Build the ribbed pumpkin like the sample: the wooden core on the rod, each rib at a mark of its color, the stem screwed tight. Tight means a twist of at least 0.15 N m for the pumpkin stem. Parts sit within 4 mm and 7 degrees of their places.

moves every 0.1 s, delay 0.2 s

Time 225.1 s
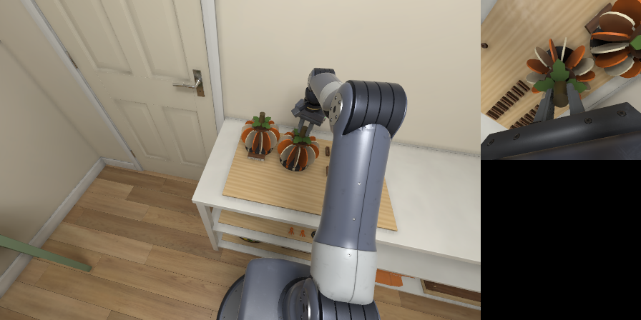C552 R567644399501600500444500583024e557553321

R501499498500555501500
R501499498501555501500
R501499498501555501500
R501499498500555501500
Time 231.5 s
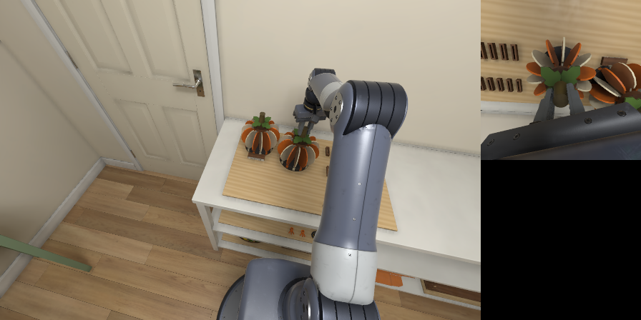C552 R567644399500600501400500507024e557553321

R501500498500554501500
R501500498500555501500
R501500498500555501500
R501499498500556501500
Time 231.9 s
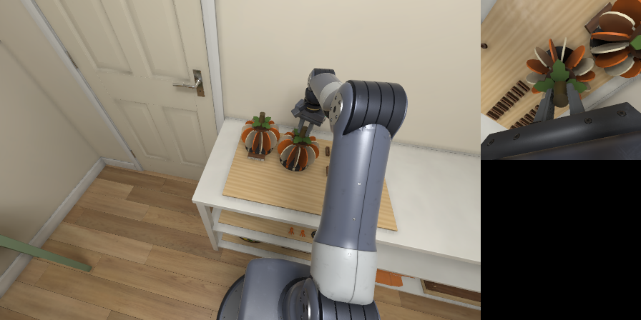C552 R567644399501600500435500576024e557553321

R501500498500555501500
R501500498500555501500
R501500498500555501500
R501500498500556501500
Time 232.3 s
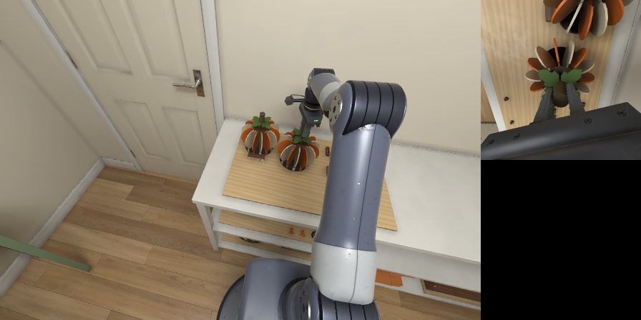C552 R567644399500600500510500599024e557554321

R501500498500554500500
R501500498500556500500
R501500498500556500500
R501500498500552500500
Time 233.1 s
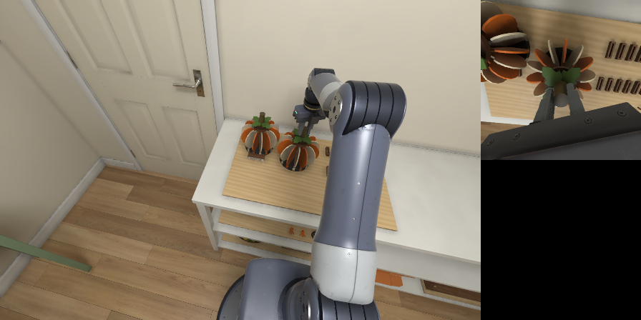C552 R567644399500600500599500516024e557554321

R501499498500498500510
R501499498500493500500
R501499499500476500500
R500500499500459500500
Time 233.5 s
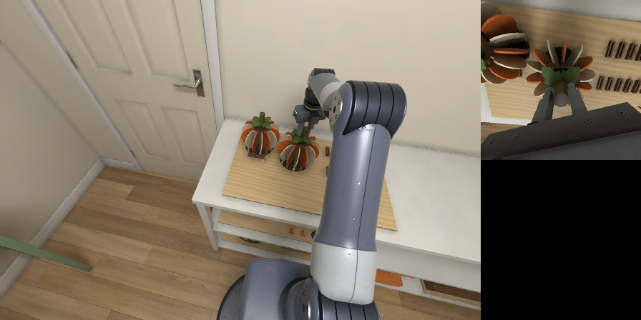C552 R567644399500600500598500521034e557553321

R500500499500451500500
R500499499500449500500
R500499499500448499500
R500499499501449499500
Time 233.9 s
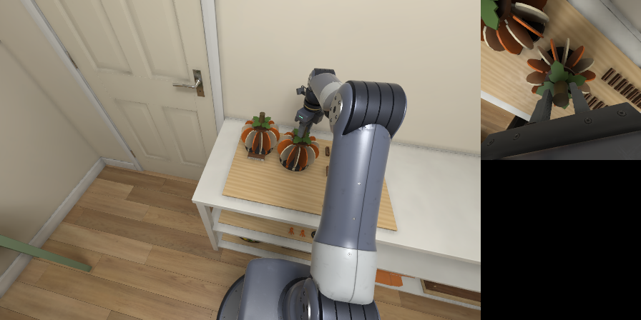C552 R567644399500600499563500578034e557554321

R500499499500449500500
R501499499500449500500
R501500499500448500500
R500499498500449500500
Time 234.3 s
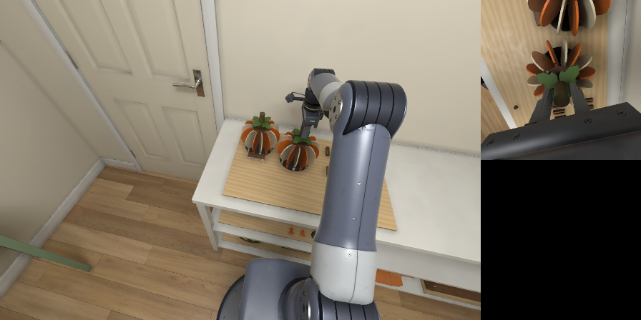C552 R567644399500600500491500600034e557554321

R500499499500448499500
R500499499500449499500
R500499499500448500500
R501499499500449500500
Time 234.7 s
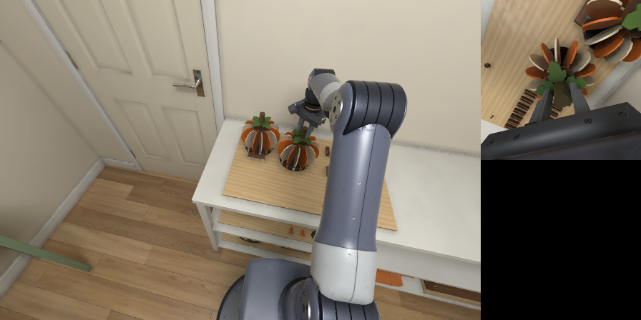C552 R567644399500600500425500566034e556553321

R501499499500448500500
R500499499500448499500
R500499498500449499500
R500499498500452500482
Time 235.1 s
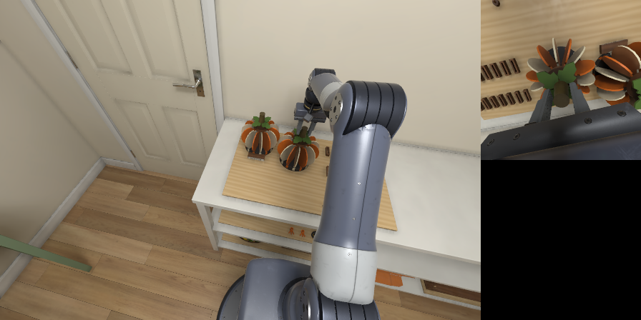C552 R567644399500600500400500496034e557554321

R501499499500471500500
hold
R500499499501501500500
R500499499501503500500
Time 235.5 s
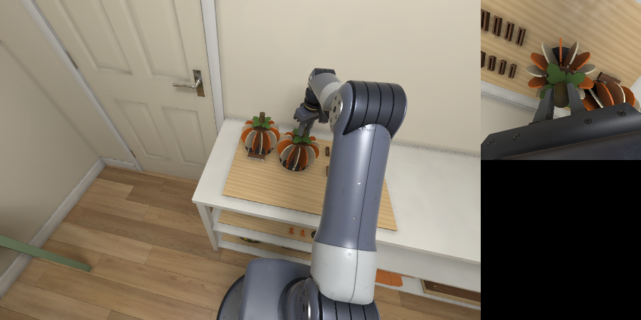C552 R567644399500600500412500453024e557554321

R500499499500503500500
R501499499500507500500
R501499499500524500500
R501499499500543500500
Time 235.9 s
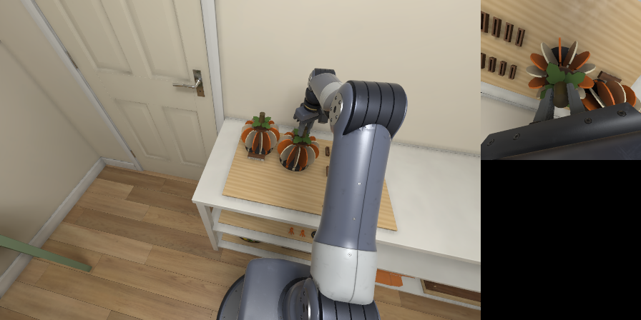C552 R567644399500600500409500458024e557553321

R501499499500553500500
R501499499500554501500
R501499499501554501500
R501499499501554500500
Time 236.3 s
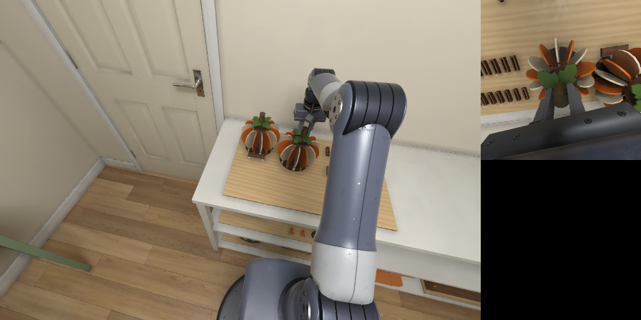C552 R567644399500600500404500528024e557554321

R501499499500554500500
R501499499500554501500
R501499499500555501500
R501499499500553500500
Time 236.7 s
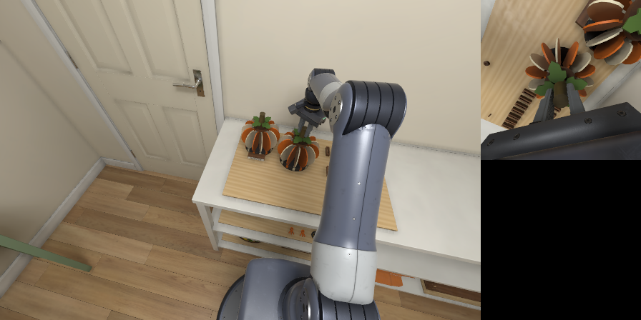C552 R567644399500600500463500593024e557554321

R501499498500541500500
R501499498500529500500
R502499498500524500500
R502499498500523500500
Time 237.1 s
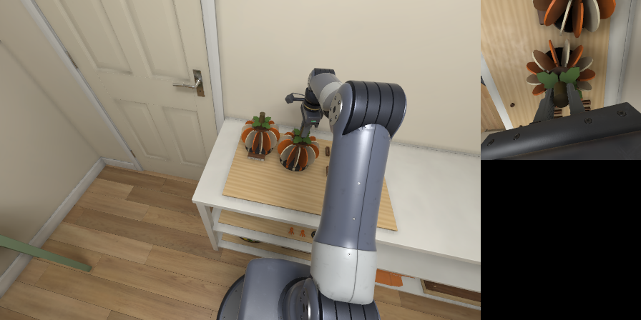C552 R567644399500600500514500599024e557554321

R501499498500523500500
R501499498500521500500
R501499498500513500500
hold
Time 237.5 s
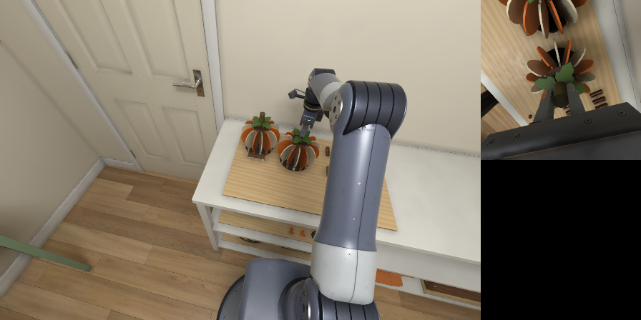C552 R567644399500600500545500589024e557554321

hold
R501499498500507500500
R501499498500514500500
R501499498500517500500
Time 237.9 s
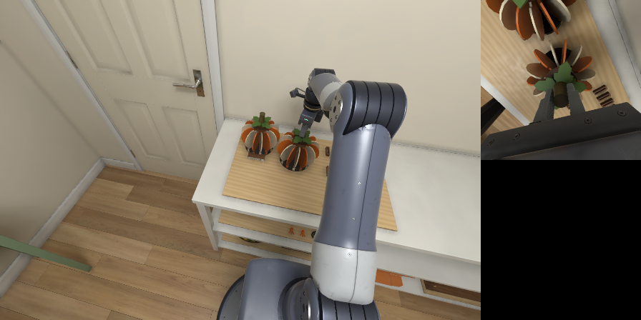C552 R567644399500600500553500585024e557553321

R501499498500517500500
R501500498500511500500
hold
hold
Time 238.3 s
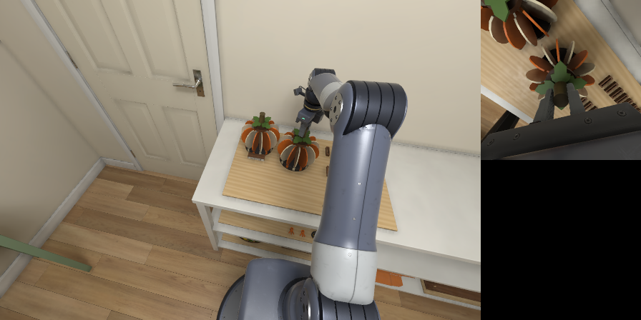C552 R567644399500600500570500572024e557553321

R501500498500507499500
R501500498500513499500
R501500498500516500500
R501500498500516500500
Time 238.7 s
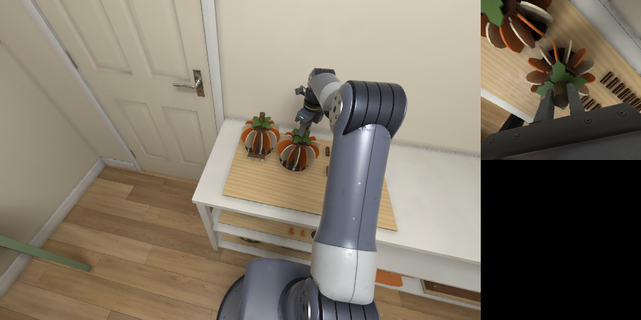C552 R567644399500600500577500564024e557554321

R501500498500510500500
R501500498500503500490
hold
hold
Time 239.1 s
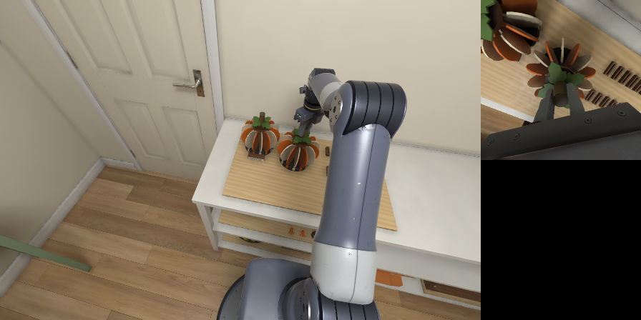C552 R567644399500600500585500552023e557554321

hold
hold
R501500498500508500500
R501500498500514500500
R501500498500510500500
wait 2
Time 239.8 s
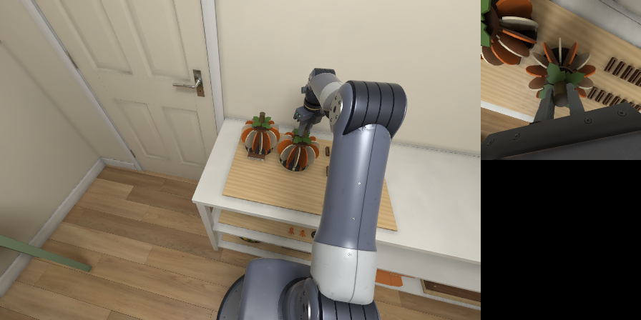C552 R567644399500600500591500542023e557554321

R501499499500501500519
hold
hold
hold
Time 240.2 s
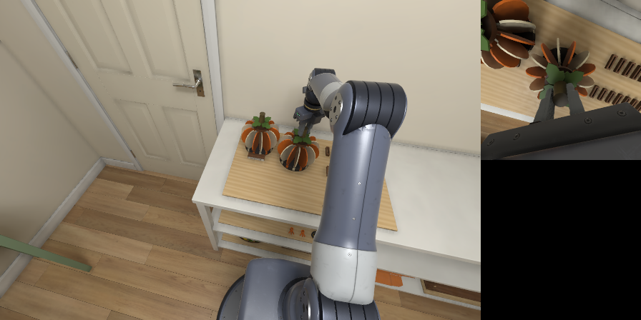C552 R567644399500600500591500541029e557554321

hold
R500498499
R500493498
R500485498
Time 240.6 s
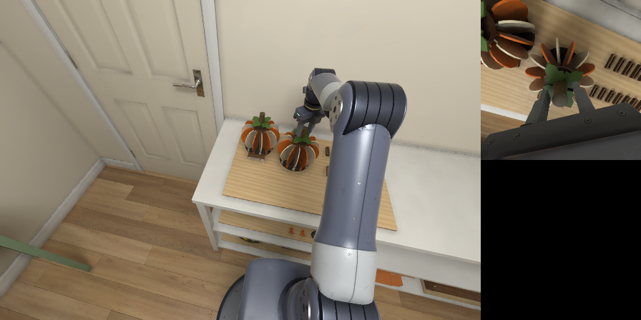C552 R567643399500600500591500540042e557554321

R500473499
R500463499500499500500
R500463496500495500500
R500468492500488500500
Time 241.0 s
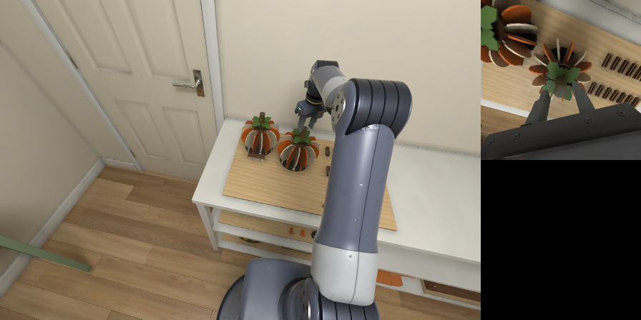C552 R567631399500600500591500542042e556551319

R499477487500478500500
R499485483500470499500
R499489480500464499500
R498490478500461500500
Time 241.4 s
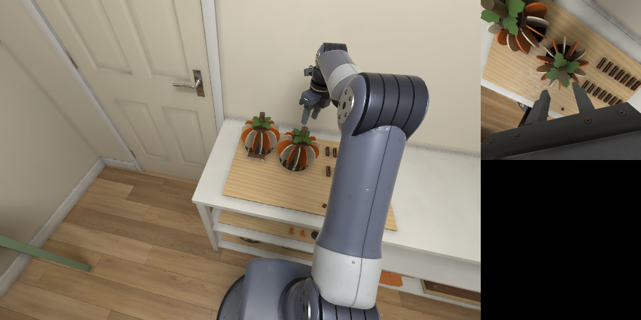C552 R566623394500600500575500566042e555545313

R498490477500461500500
R499491479500462500500
R499492481500467500500
R499493484499473500500
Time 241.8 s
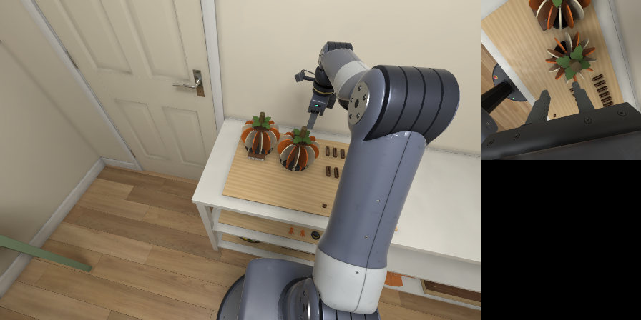C552 R566619385500600500527500596042e555538305

R499494487500478500500
R499495490500482500500
R500496493500488500500
R500498496500493500500
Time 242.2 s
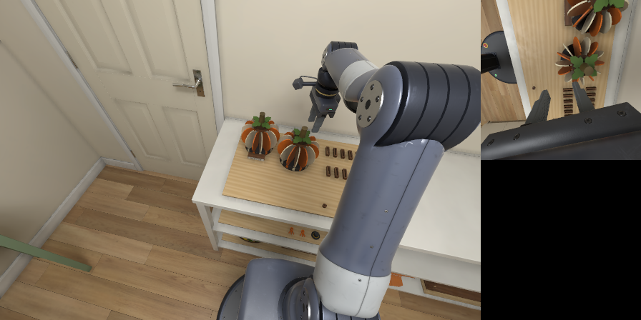C552 R565617380500600500492500600042e554535300

hold
hold
R501499499
hold
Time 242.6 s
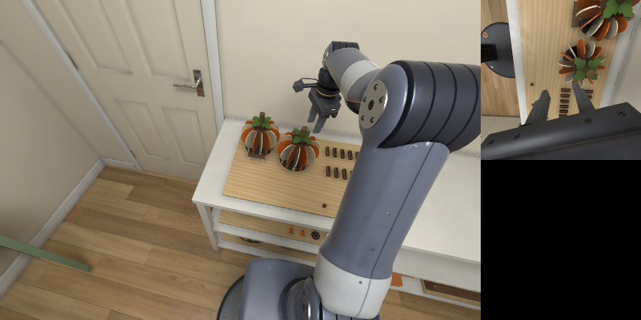C552 R565616379500600500486500599042e554534299

hold
hold
hold
hold
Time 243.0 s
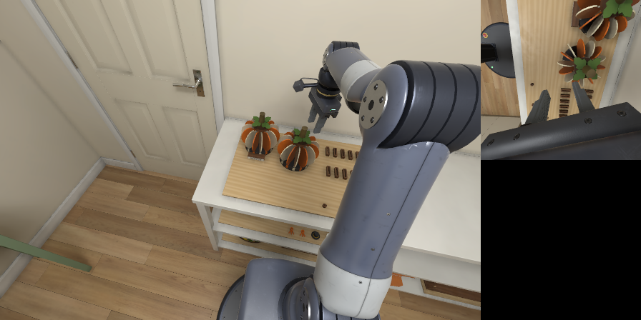C552 R565616379500600500486500599042e554534299

hold
hold
hold
hold
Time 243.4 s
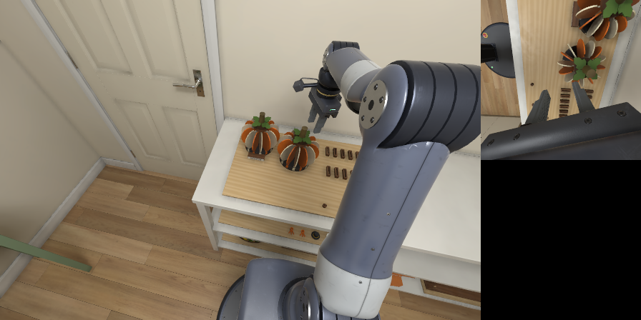C552 R565616379500600500486500599042e554534299

done
